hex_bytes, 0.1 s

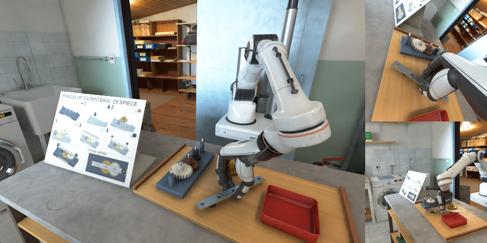R 146 407 443, 1 100 0, -50 1 87, 18, tips 22 45 176, 34 85 177, 8 84 178, -14 61 79, -31 59 72. Base. Camera 1306, -1 38 92, 100 2 0

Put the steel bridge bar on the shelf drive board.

8017FB803800800800F99800800800800800800800800800800800800800800800800800800
